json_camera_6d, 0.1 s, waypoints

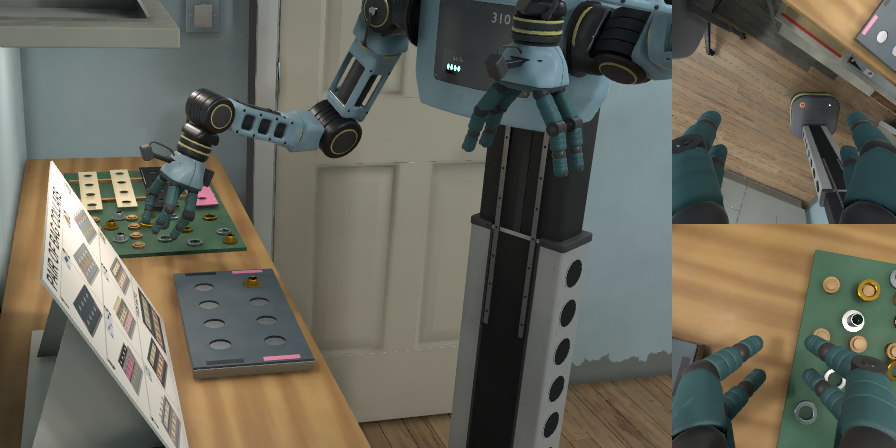R -312 0 1624, -41 91 10, -48 -31 82, 37, tips 19 -27 131, 19 27 131, -19 26 131, -19 -26 131. L 230 -90 1123, -5 94 34, -72 -27 64, 112, tips 19 66 131, 19 -66 131, -19 -66 131, -19 66 131. Base. Camera 1494, 5 -94 -34
{"right": {"position": [-0.312, 0.000, 1.624], "rotation": [-0.777, -0.287, -0.560, -0.478, -0.310, 0.822], "gripper": 0.037, "thumb": [0.019, -0.027, 0.131], "index": [0.019, 0.027, 0.131], "middle": [-0.019, 0.026, 0.131], "ring": [-0.019, -0.026, 0.131]}, "left": {"position": [0.230, -0.090, 1.123], "rotation": [-0.694, 0.213, -0.688, -0.718, -0.272, 0.640], "gripper": 0.112, "thumb": [0.019, 0.066, 0.131], "index": [0.019, -0.066, 0.131], "middle": [-0.019, -0.066, 0.131], "ring": [-0.019, 0.066, 0.131]}, "base": [0.000, 0.000, 0.000]}

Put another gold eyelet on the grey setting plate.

{"right": {"position": [-0.371, -0.021, 1.673], "rotation": [-0.835, -0.338, -0.435, -0.326, -0.333, 0.885], "gripper": 0.037, "thumb": [0.019, -0.027, 0.131], "index": [0.019, 0.027, 0.131], "middle": [-0.019, 0.026, 0.131], "ring": [-0.019, -0.026, 0.131]}, "left": {"position": [0.230, -0.090, 1.123], "rotation": [-0.694, 0.211, -0.688, -0.718, -0.271, 0.641], "gripper": 0.112, "thumb": [0.019, 0.066, 0.131], "index": [0.019, -0.066, 0.131], "middle": [-0.019, -0.066, 0.131], "ring": [-0.019, 0.066, 0.131]}, "base": [0.000, 0.000, 0.001]}
